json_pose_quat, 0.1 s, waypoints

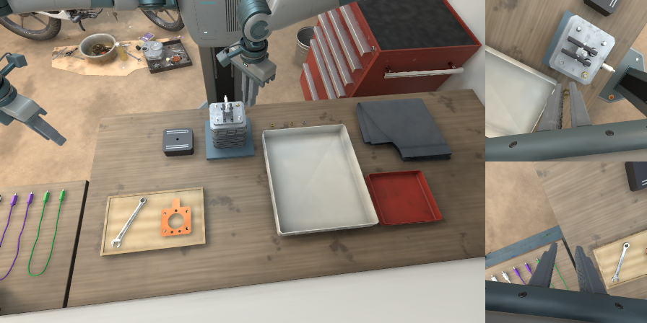R 558 -510 227, 0 0 -100, 52 85 0, 33. L 480 49 224, 1 -1 -100, -81 -58 0, 12. Base. Camera 973 -44 813, -43 7 -90, 12 99 2
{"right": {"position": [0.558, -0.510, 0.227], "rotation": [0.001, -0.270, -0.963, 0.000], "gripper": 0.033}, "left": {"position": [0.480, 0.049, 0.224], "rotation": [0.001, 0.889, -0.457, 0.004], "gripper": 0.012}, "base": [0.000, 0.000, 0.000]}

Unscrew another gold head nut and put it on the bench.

{"right": {"position": [0.558, -0.511, 0.227], "rotation": [0.000, -0.270, -0.963, 0.001]}, "left": {"position": [0.462, 0.107, 0.167], "rotation": [-0.002, 0.832, -0.555, 0.002], "gripper": 0.000}, "base": [0.000, 0.000, -0.001]}
